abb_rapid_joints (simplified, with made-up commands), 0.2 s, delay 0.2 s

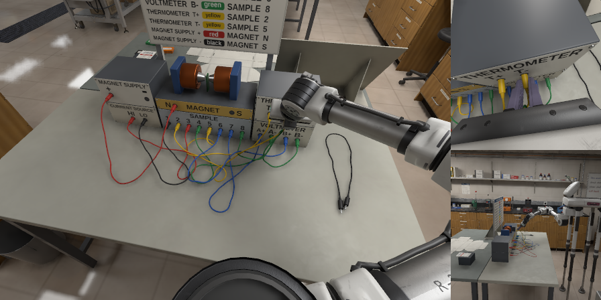R joints 67 105 -95 118 68 -57 62, 802 -59 142, 62 1 -79, 1 -100 0, 12. Torso joints 608. Base. Head 12 49. Camera 247 16 597, 65 14 -75, 21 -98 0
MoveAbsJ [67.2,105.3,-94.6,118.4,67.6,-56.7,62.1], v10, fine, tool0;
g_MoveTo 11.7;
Set_torso [607.8];
Set_base [0.0,0.0,0.0];
Set_head [12.0,48.7];

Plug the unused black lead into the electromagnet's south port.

MoveAbsJ [68.0,105.8,-93.8,119.3,68.2,-56.9,62.0], v20, fine, tool0;
g_MoveTo 26.7;
Set_base [-0.3,0.0,0.0];
Set_head [12.1,48.5];
